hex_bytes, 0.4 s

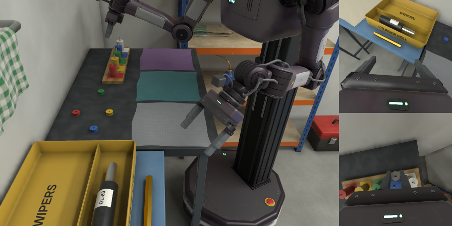R -288 498 1339, -36 93 2, 7 1 100, 25. L 79 488 572, -63 71 -32, -45 0 89, 110. Base. Camera 1422, 1 58 81, 100 -1 0

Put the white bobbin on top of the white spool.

66C9FA7827997FA8FDCBC800800800800800800000800800800
